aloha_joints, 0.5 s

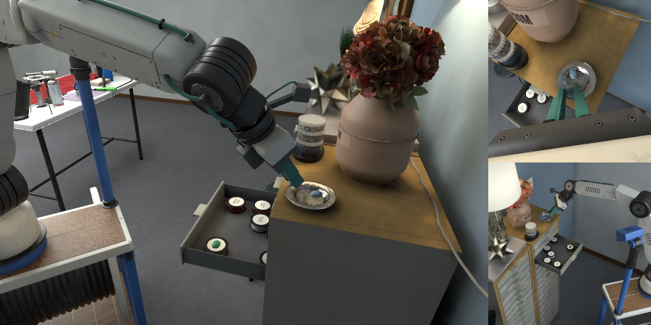R joints -41 20 84 30 53 -58, 709 499 233, 6 58 -81, 100 -8 2, 16. Camera 1087 184 519, -76 44 -47, 49 87 2
[-0.716, 0.340, 1.464, 0.518, 0.924, -1.006, 0.15]

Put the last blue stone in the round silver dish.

[-0.703, 0.377, 1.434, 0.560, 0.910, -1.008, 0.11]
